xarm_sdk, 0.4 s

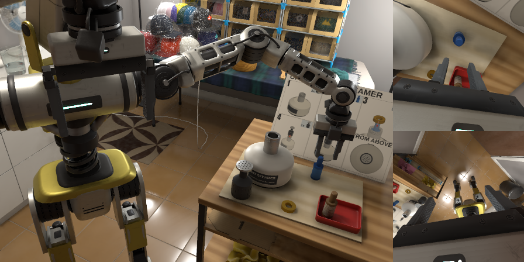R 402 24 494, 0 0 -100, 0 -100 0, 110. L 251 693 138, 1 0 -100, 68 74 1, 42. Base. Camera 824 -39 735, -76 37 -54, 42 91 3
right.set_servo_cartesian([402.5, 23.7, 493.8, 180.0, 0.0, 0.0])
right.set_gripper_position(850)
left.set_servo_cartesian([250.8, 693.2, 138.1, 179.6, 0.4, 137.4])
left.set_gripper_position(321)
base.move(0.0, 0.0, 0.0)

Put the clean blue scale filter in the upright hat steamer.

right.set_servo_cartesian([402.8, 23.6, 493.8, 180.0, 0.0, 0.0])
left.set_servo_cartesian([218.7, 711.6, 135.3, 179.8, 0.3, 137.4])
base.move(-0.3, 0.0, 0.0)
